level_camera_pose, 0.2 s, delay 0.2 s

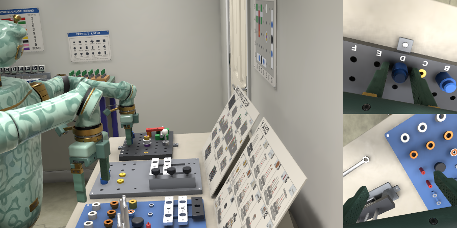R -211 432 946, -1 100 0, 30 0 95, 110. L -209 581 1704, 0 100 0, 2 0 100, 37. Base. Camera 599, -2 27 96, 100 6 0
R447608487499600500530500595110 L448645676500600500502500600037 B500500500

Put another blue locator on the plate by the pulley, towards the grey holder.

L448636676
